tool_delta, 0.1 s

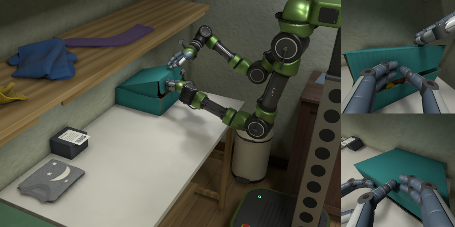R 28 835 1963, -77 62 -11, -15 0 99, 4, tips 0 -11 146, 12 10 146, -12 10 147. L 26 891 1878, -60 21 77, 79 0 62, 3, tips 0 11 146, 12 -8 146, -12 -9 147. Base. Camera 1040, 1 49 87, 100 -3 0

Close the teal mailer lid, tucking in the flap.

R498500502500499500499t500500500i500501500m500499499 L500499502500500500505t500500500i500497501m500494502 B500500500
